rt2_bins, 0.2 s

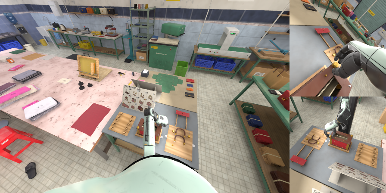R 585 65 158, -1 -1 -100, 46 -89 0, 28, tips 19 32 149, 31 79 150, 7 79 150, -14 50 68. Base. Head 23 46. Camera 104 32 1011, 64 27 -72, 39 -92 0

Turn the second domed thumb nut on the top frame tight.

0 128 128 128 128 128 188 188 128 130 128 128 128 128 129 129 128 129 128 129 128 128 128 128 128
